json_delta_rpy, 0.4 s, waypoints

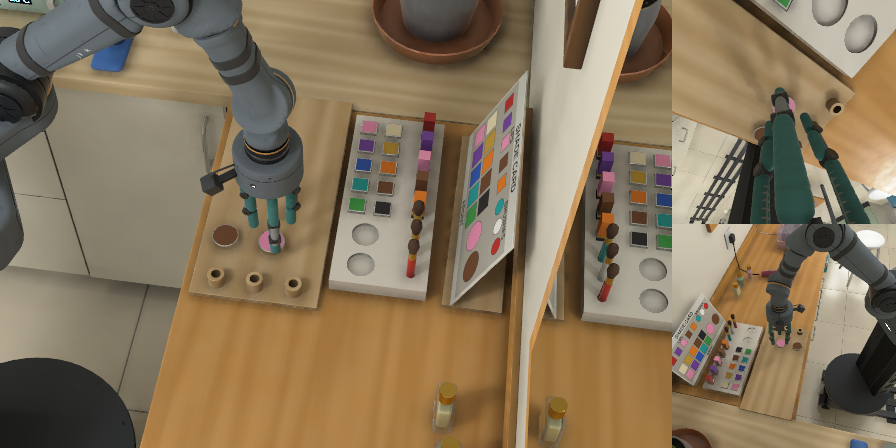R 511 -65 57, 1 1 -100, 72 -69 0, 52. Base. Camera 237 -1028 1477, 21 54 -82, 94 -35 1

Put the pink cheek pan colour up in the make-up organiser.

{"arm": {"position": {"x": -3.9, "y": 0.3, "z": -11.9}, "rotation": {"roll": -0.3, "pitch": 0.8, "yaw": 0.1}}, "base": {"forward": -0.1, "left": 0.0, "turn_left": 0.0}}
